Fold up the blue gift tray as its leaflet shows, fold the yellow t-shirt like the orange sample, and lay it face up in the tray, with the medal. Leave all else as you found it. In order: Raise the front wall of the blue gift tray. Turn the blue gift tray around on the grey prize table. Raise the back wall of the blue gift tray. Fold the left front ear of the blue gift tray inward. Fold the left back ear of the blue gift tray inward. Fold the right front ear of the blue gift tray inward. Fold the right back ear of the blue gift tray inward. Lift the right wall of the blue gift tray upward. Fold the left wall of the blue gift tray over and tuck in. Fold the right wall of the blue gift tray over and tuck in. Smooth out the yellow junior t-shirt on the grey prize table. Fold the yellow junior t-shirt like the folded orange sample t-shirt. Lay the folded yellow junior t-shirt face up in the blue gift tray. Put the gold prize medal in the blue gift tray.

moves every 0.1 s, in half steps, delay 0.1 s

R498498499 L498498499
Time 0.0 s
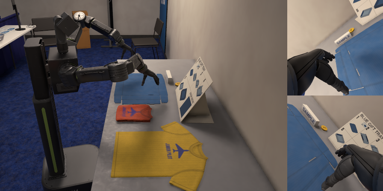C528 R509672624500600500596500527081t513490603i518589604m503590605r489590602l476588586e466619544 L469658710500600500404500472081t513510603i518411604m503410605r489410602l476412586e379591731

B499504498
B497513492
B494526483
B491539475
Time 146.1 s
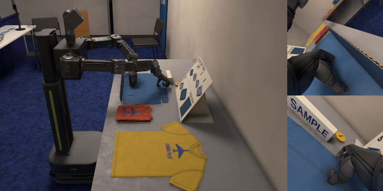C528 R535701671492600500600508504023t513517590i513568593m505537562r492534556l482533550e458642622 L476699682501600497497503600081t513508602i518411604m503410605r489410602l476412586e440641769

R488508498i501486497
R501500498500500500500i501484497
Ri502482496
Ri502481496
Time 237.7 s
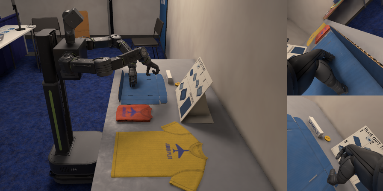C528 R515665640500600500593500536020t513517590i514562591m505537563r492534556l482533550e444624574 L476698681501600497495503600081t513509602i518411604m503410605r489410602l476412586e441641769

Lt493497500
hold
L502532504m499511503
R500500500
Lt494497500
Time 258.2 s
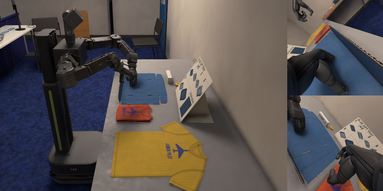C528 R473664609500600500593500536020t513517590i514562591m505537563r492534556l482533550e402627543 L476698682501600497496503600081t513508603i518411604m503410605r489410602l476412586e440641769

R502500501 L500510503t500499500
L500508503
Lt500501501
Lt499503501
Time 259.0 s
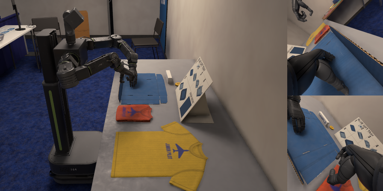C528 R473664609500600500593500536020t513517590i514562591m505537563r492534556l482533550e402627543 L476698682501600498496502600081t513511603i518411604m503410606r489410602l476412586e441641769

L495508503504494501500
L482508506504486501500
L468508507504478501500
L460508508504472501500
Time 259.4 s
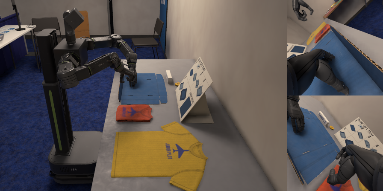C528 R473664608500600500593500536020t513517590i514562591m505537563r492534556l482533550e402627543 L475698682501600499491502600081t513511603i518411604m501409605r489410602l476412586e440640769

L455506507504472501500
L454506506504472501500m502509502
L455508504504472501500
L456508500502472501500m502509502
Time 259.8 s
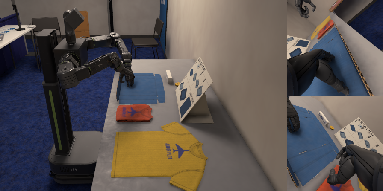C528 R473664609500600500593500536020t513517590i514562591m505537563r492534556l482533550e402627543 L467698683501600499472501596081t513511603i518411604m500409605r489410602l476412586e436638774

L457508498502472501500m503509502
L457508498503472503500
L460508498503472503500m503509502
L460508498503472503500m504509502
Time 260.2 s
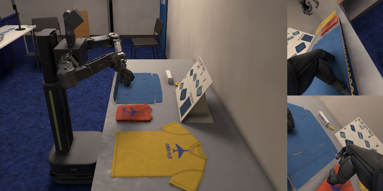C528 R473664609500600500593500536020t513517590i514562591m505537563r492534556l482533550e402627543 L461698682502600499458502591081t513511603i518411604m501410605r489410602l476412586e435639775

L461508496503472503500
L464508493503472503500m504510502
L466508490503470503500m504510501
L471508489503470503500
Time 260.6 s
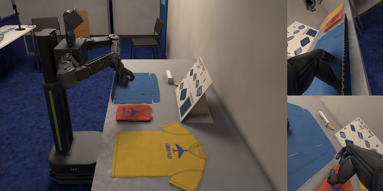C528 R473664609500600500593500536020t513517590i514562591m505537563r492534556l482533550e402627543 L455698681502600499441502581081t512511603i518411604m503411605r489410602l476412586e435643775

L472508487503472503500
L473508488503472503500m501507502
L473508488502472504500m500505502
L477508486502470504500t504500500m500503502
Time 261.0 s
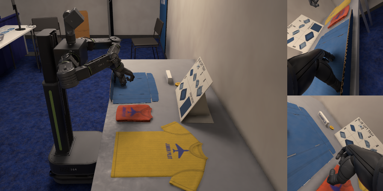C528 R473664609500600500593500536020t513517590i514562591m505537563r492534556l482533550e402627543 L452698679503600500430502571081t509510603i518411604m506415605r489410602l476412586e437646772

L482508485503470503500t506501500m500501502
L486508483503470503500t507502500m499500502
L486508483503470503500t508503500m499498501
L488508483502470504500t509504500m499497501
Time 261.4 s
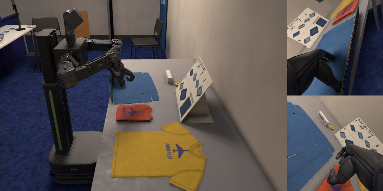C528 R473664609500600500593500536020t513517590i514562591m505537563r492534556l482533550e402627543 L449698676503600500419502558081t508508604i518411604m506417606r489410602l476412586e441650766

L491508482502470504500t511505499m498495500
L500508484502468504500t512505499m496494500
L507508485503468503500t512506499m496493500
L512506486502468501500t511506498m497494500
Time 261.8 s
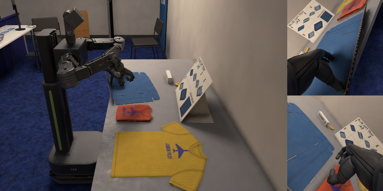C528 R473664609500600500593500536020t513517590i514562591m505537563r492534556l482533550e402627543 L448698673502600501410502544081t511509604i518411604m505413606r489410602l476412586e448643756

L514506486502468501500t511505498m496494500
L514506486500468503500
L516504487500468503500
L516504487502468501500
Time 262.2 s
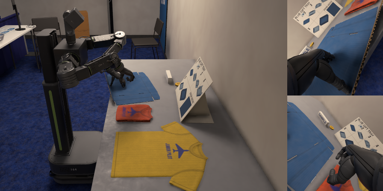C528 R473664609500600500593500536020t513517590i514562591m505537563r492534556l482533550e402627543 L451698671502600501404502527081t516511603i518411604m503410605r489410602l476412586e453629744

L520506488502468501500t504503499
L520506488502470501500t501502500
L520506491500470503500t496499501
L522506492500470503500t494497501m500498500
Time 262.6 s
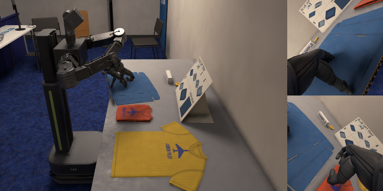C528 R473664608500600500593500536020t513517590i514562591m505537563r492534556l482533550e402627543 L454698668502600502400502510081t520514602i518411604m502410605r489410602l476412586e454621734

L521506494499474502500t493497501
Lm501499500
hold
L502504501500498503500t499498500
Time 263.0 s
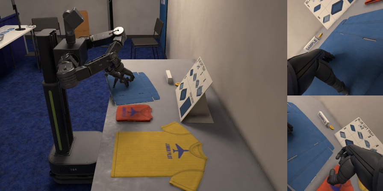C528 R473664608500600500593500536020t513517590i514562591m505537563r492534556l482533550e402627544 L457699667502600502400502496081t513512603i518411604m502410605r489410602l476412586e454617728

hold
Lm501499500
hold
Le498490490
hold
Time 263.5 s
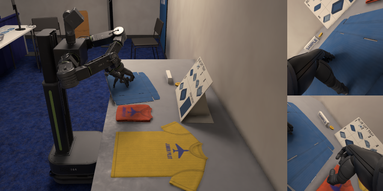C528 R473664609500600500593500536020t513517590i514562591m505537563r492534556l482533550e402627544 L457699667502600503400502496081t512510603i518411604m503410605r489410602l476412586e453617727

hold
Lt500499500m502498501
Lt500498501
Lt500498501
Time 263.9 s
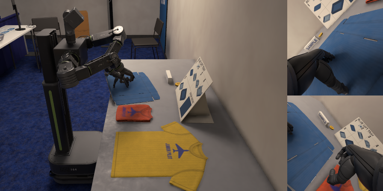C528 R473664609500600500593500536020t513517590i514562591m505537563r492534556l482533550e402627543 L457698667502600503400502495081t512510603i518411604m503410605r489410602l476412586e453615726

Lt500497501
Lm501499500
L502500504499504502500t500491502i500504501m501504500r500504500l500503502
L508480512496518505500t500487501i500509501m500510500r500509500l500507504e487468534
L510462519495532506500t500485501i500512501m500512500r500512500l500509504e477452562
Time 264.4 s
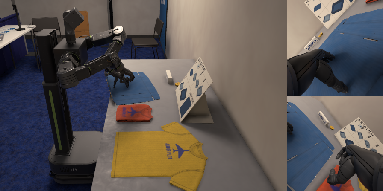C528 R473664609500600500593500536020t513517590i514562591m505537563r492534556l482533550e402627543 L457698667502600503400502496081t512507604i518412605m503410605r490411602l476413586e453615726

L509452523496542505500t500489500i500512500m500512500r500512500l501510504
L505456522497544503500t500497500i500509500m500511500r500510500l501509503
L503464518499546502500t500498500i500504500m500505500r500505500
L503468515499546502500t500497500i500500499m499500500r500503500
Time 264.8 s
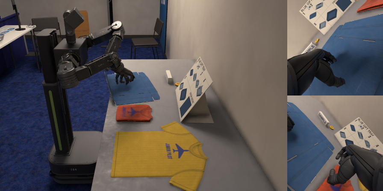C528 R473664609500600500593500536020t513517590i514562591m505537563r492534556l482533550e402627543 L459691671499600500402499521053t513493605i518428606m504427605r490427602l477426592e448607740

L501470514498546499500t501482498i500506500m500502500e471476559
L500470516498546499500t500501500i500501500m500501500e468476557
L502472517498546499500t500504500m500503500e467476553
L502472517499546502500m500501500
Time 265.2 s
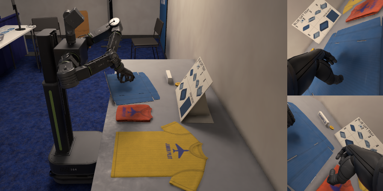C528 R474664609500600500593500536020t513517590i514562591m505537563r492534556l482533550e402627543 L460686673500600500412499547044t513486605i518431605m503428605r490429602l477428592e442603750

L502472517499546502500
L501472514500546500500
L498476512500546500500
L494482508500546500500e480498530
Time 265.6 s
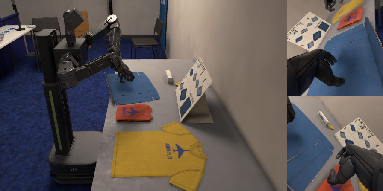C528 R474664609500600500593500536020t513517590i514562591m505537563r492534556l482533550e402627543 L460682675499600500426499567050t513492605i518429605m503429605r490429602l477428592e438599756

L491490505498546499500e490518534
L487496503498546499500e499534536
L487498503500546500500e503540534
L485498503499546502500
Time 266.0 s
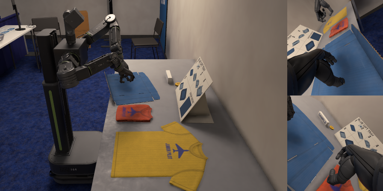C528 R474664609500600500593500536020t513517590i514562591m505537563r492534556l482533550e402627543 L459680676500600500447500585050t513492605i518429605m503429605r490429602l477428592e435600761

L483498502499548502500
L484498500498548499500
L484498500500548500500
L486498501500546500500
